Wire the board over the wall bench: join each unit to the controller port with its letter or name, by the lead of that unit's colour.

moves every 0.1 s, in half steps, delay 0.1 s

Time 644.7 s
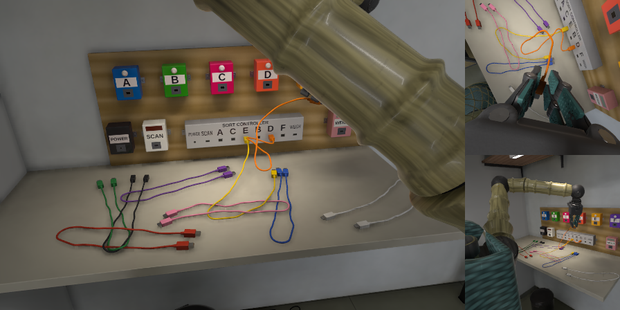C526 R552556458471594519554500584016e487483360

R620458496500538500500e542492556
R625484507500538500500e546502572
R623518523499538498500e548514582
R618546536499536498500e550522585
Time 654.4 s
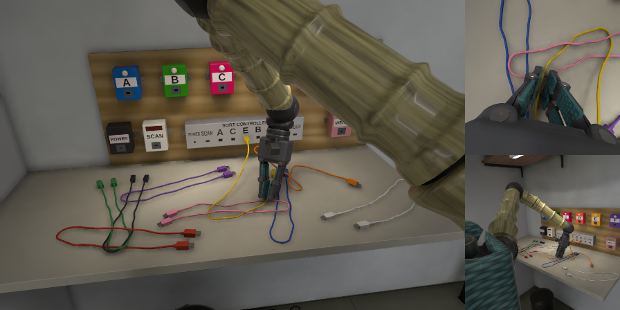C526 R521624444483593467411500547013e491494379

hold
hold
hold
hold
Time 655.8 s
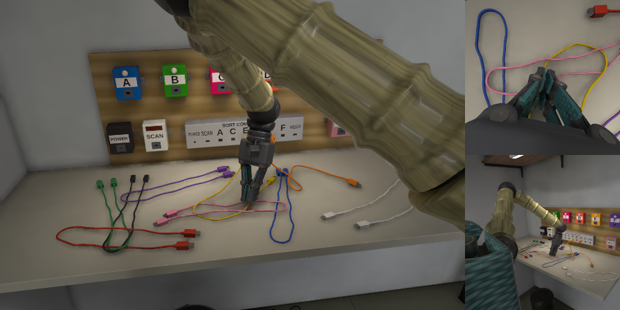C526 R507623438483593467411500546004e485492369

hold
hold
R501498497500500500538
hold
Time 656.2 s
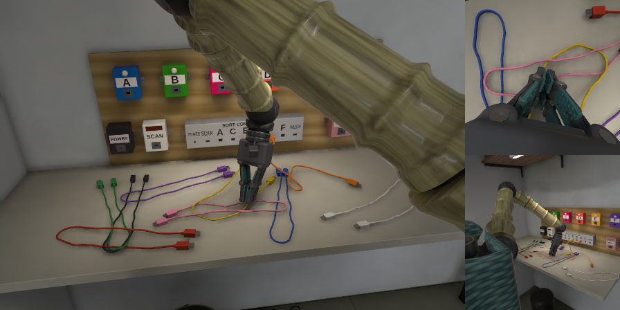C526 R507623437483593467411500547008e485492369

hold
hold
hold
hold
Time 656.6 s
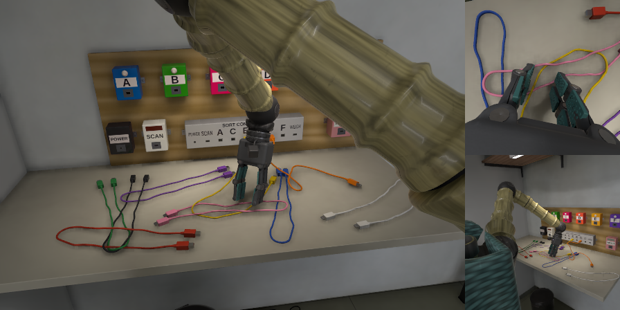C526 R507623437483593467411500547042e485492368

R499488498500498500500
R495466498502494499500
R485452496506476498500
R467452490509450496500e480484443
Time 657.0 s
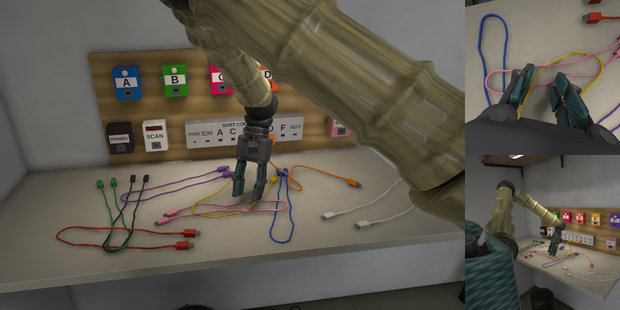C526 R506618437485593467410500543042e485490367

R455462487514432496500e471492434
R449476487514426498500e474492435
R450484489515426500500e481488441
R450486489514426503500e487484445
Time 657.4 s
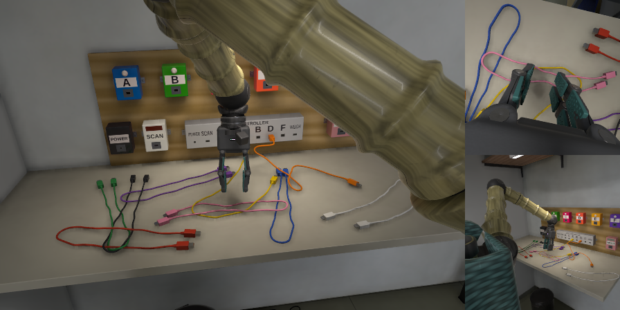C526 R496611435502596473400500494042e481487354

R450484489514426503500e496478450
R450486489513426505500e504474453
R450486489512426508500e511468460
R450484489511426510500e520460470
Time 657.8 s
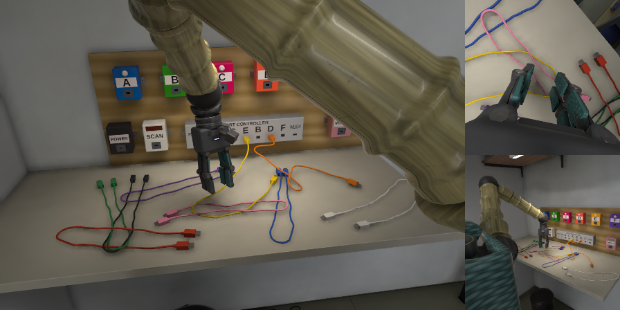C526 R484608432510599488423500436042e480481341

R449484487509424511500e529454481
R447486488508424514500e536452493
R447486488506426515500
R449486487505426515500
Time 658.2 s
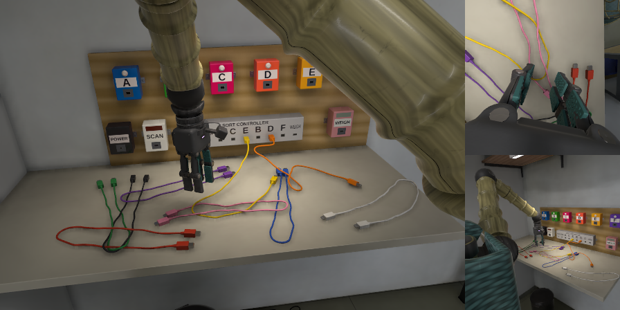C526 R474606430505600498464500407042e485474338

R450486489502426514500
R450484489500426515500e559460540
R449486487498426516500
R451486486497430514500
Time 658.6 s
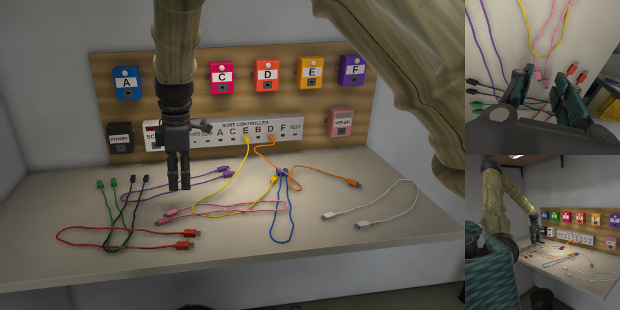C526 R463603428495600499519500402042e497464345

R458488490496440511500
R470490491495456509500e532494539
R480494493496474506500e519498524
R492498497499488503500
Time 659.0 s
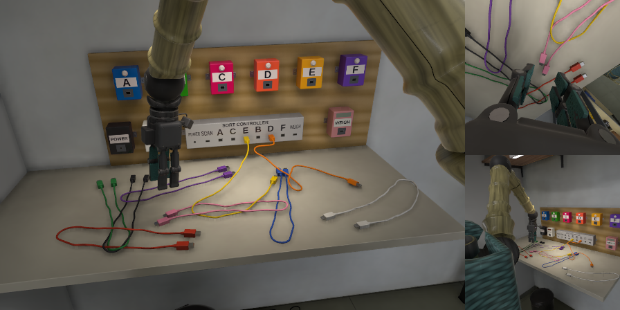C526 R455601425489599492556500417042e507460355

hold
hold
hold
R494514492500504500486
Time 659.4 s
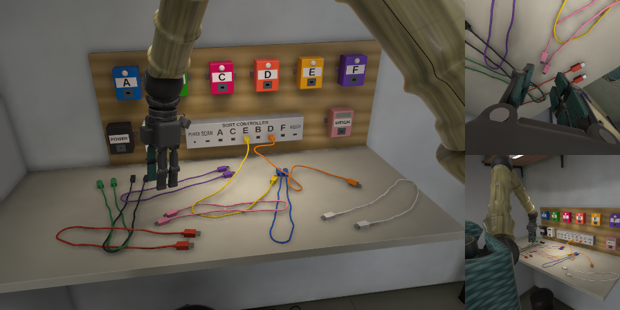C526 R454601425489599492559500419042e508460357

R488532483500506500500
R483552475500506500500
R478562470500506500500
R479564472500506500500e467530504
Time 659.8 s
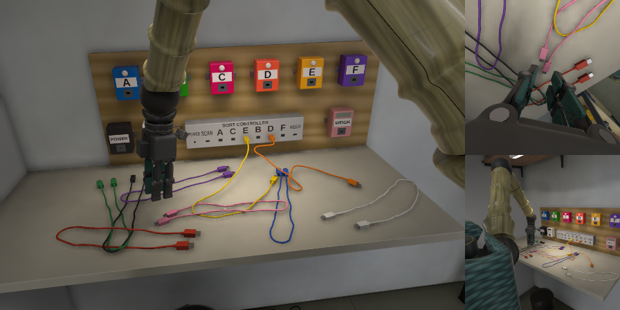C526 R451609422489599492556500417028e505463357

R483560477500506500500e467530504
R490550482
R497540493501502502500
R504530500
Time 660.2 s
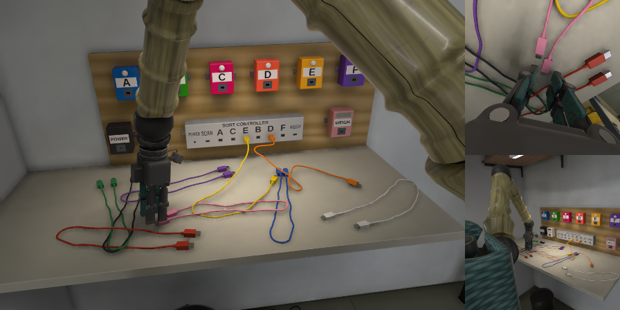C526 R448622417488599493553500415028e498470360

R511520504
R517508510
R523500512
R526498515
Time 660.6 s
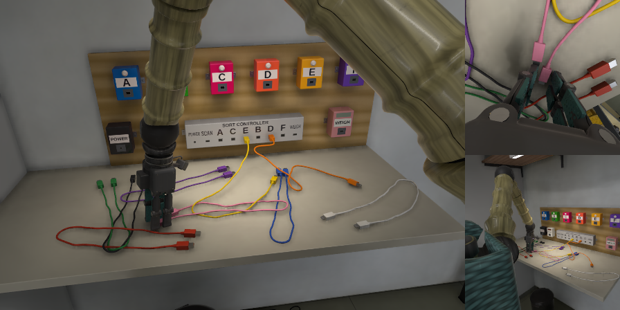C526 R451625419488599493552500415028e499472363

R526500515
R525500513
R522498510e506498504
R513498505e499500498
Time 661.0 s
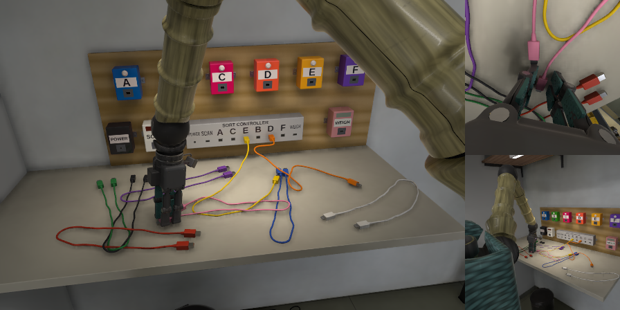C526 R456625422488599493553500415028e502471367

Re499500498
hold
hold
R500498500
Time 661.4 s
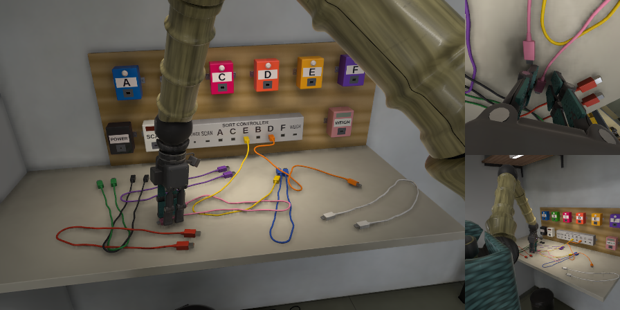C526 R457625423488599493552500415028e502471366

hold
hold
hold
hold
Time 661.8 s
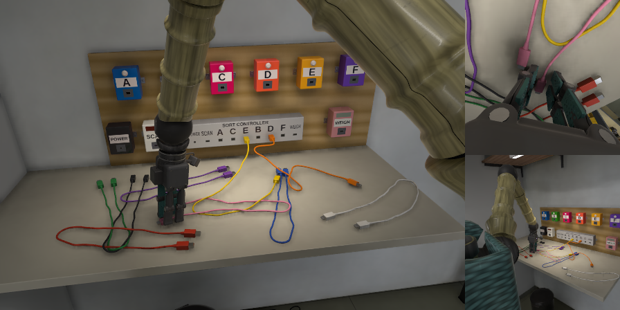C526 R457625423488599493552500415028e502471366

R502500499500500500472
hold
R499498498
R499498498
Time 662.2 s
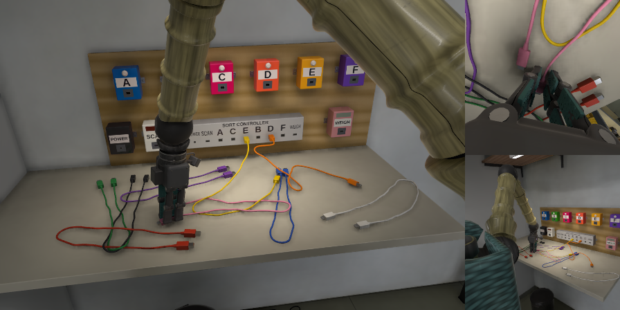C526 R457625423488599493552500415016e502471367

R501496497
R507484495500492500500
R516472491500482500500
R535476480500462500500
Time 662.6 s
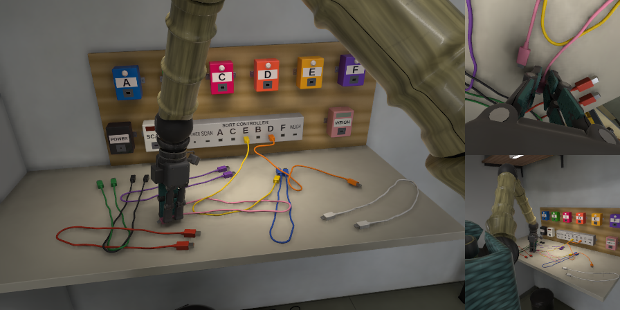C526 R458623422488599492556500417016e503470366

R552488469500440500500
R561496465499432498500e554474525
R561496465499430498500e549478518
R561496465499430498500e549478518
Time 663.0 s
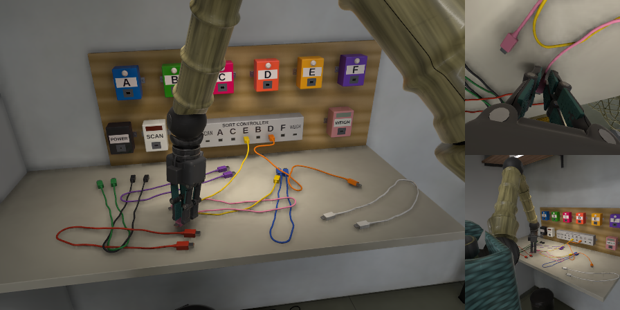C526 R469621416493599488586500449016e514463370

R561496465500430500500e549480518
R561496465500430500500
R561498465501430497500
R559502466501430497500
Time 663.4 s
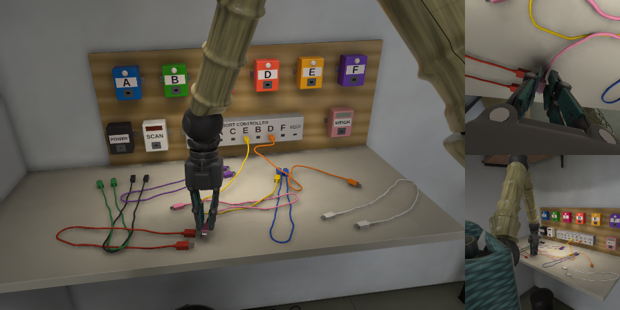C526 R483620409499599486600501499016e525459374

R554506468499436498500
R535518480500458500500
R516526491500482500500
R503520497
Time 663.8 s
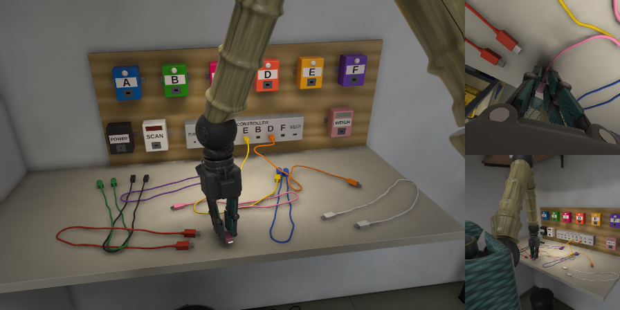C526 R492623403505599487593500538016e532457378

hold
hold
hold
hold
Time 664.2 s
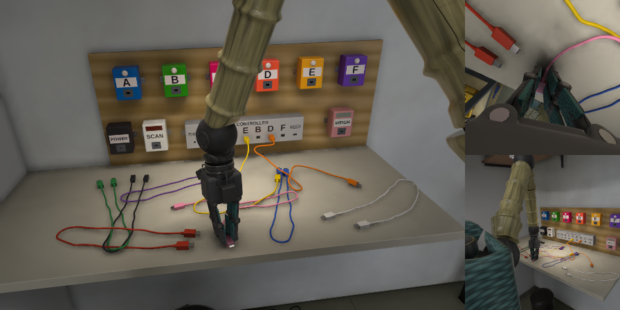C526 R492625403505599487592500538016e531459379

R500500500500500500513
hold
hold
hold
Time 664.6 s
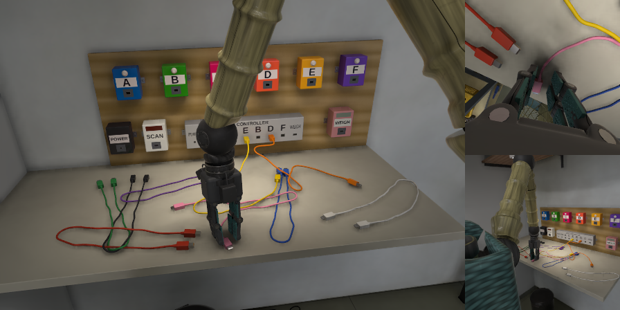C526 R492625403505599487592500538029e531459379

hold
hold
R500500500
R496502506e488504498
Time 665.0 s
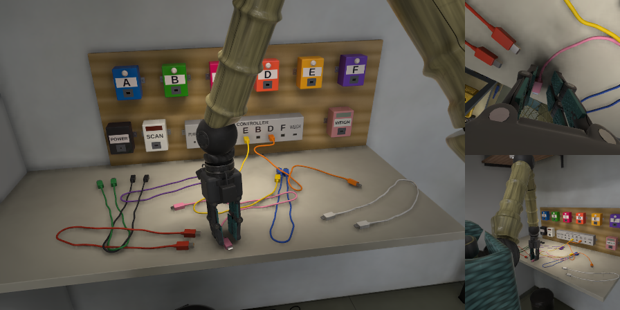C526 R492625403505599487592500538029e531459379

R495504513e488508503
R496504511e495506504
Re499504503
hold
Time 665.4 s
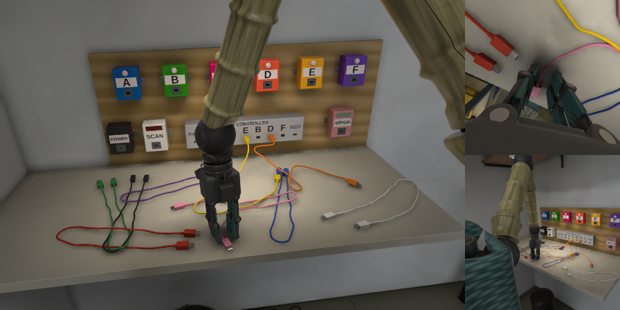C526 R491626405505599487592500538029e530460380

hold
hold
hold
hold
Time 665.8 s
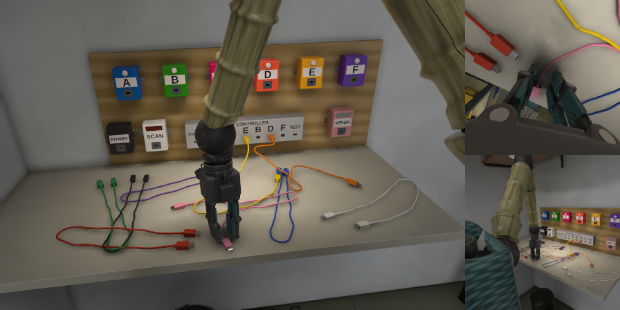C526 R491625405505599487592500538029e530460379

hold
R500498500500500500471
hold
hold
hold
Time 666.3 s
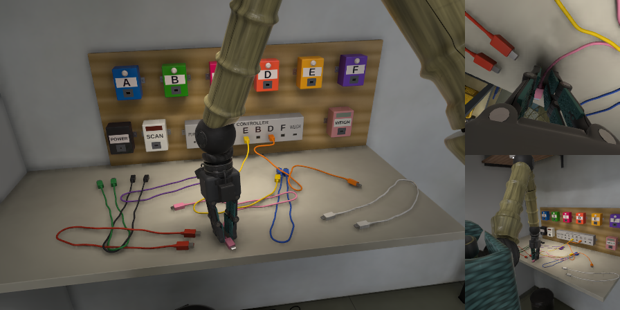C526 R491625406505599487592500538016e530460380

R499496498
R499474498
R503452501500504500500
R516436517500522500500
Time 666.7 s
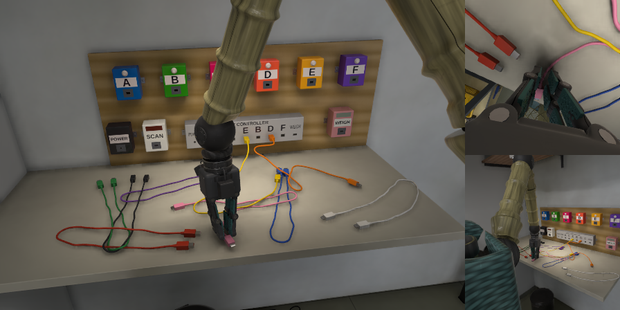C526 R491622406505599487593500538016e531458379

R530436533500544500500
R539456551499562498500
R546478561499572498500e515490494
R547488563500576500500e508496499
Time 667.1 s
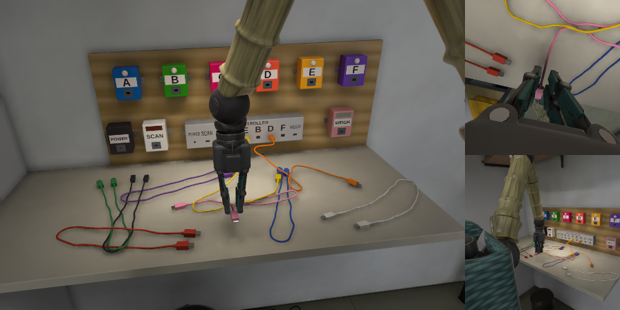C526 R499611416499599486600500495016e541451374

R547488563502578499500
R549488562502578499500
R549488562500578500500
R549488562500578500500e492502497
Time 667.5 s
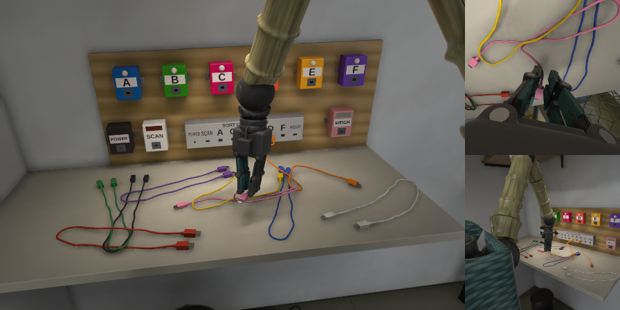C526 R508608428492599488584500446016e542451375

R549488564501576497500
R547486563501576497500
R548486560500576500500
R549488562500578500500e476510500
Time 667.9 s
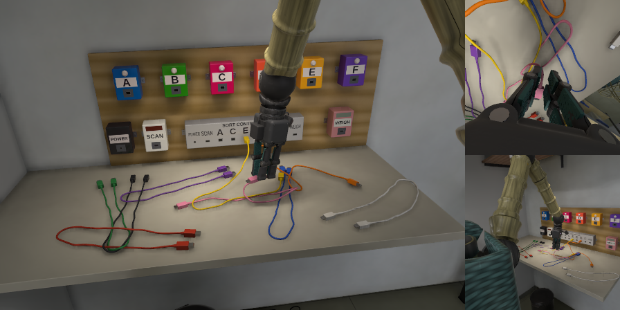C526 R518606442487599494541500409016e541452375

R549488564502578499500e462516499
R547488563502576499500e459518500
R547486563502576499500e456522504
R550486561500576500500e452528505
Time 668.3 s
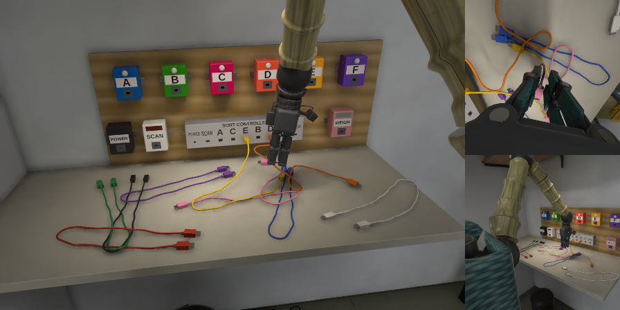C526 R530603458486599503476500403016e532456375

R549488562500578500500
R549488562500578500500
R549488562502576499500
R550488561502576499500e441552519
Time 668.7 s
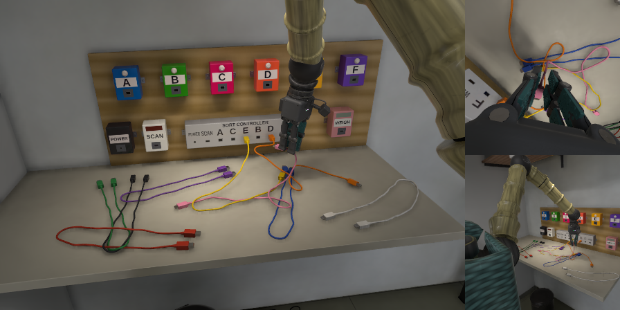C526 R540600470490599509431499427016e524462377

R549488562499576498500
R544500566499574498500
R539516564502564499500
R525530548503540501500
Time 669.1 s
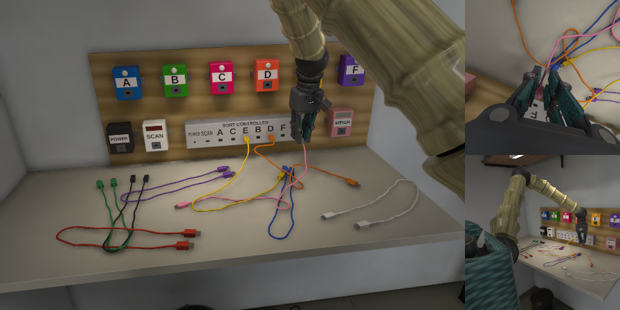C526 R549600485497599513403500475016e512474383

R510532528503518501500e494538531
R501520513e496524517
R499504503e500510509
R498494496e502504506
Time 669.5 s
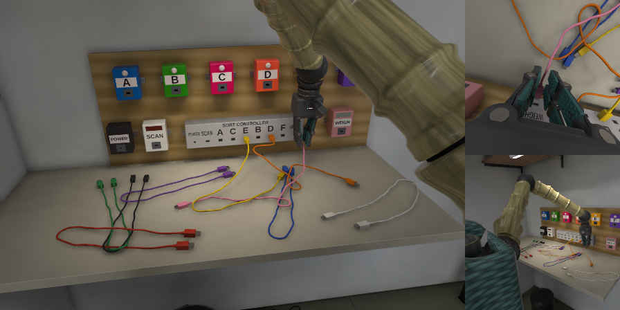C526 R552606492498599514401500488016e510483389

R499492494e504506509
Re503510512
hold
hold
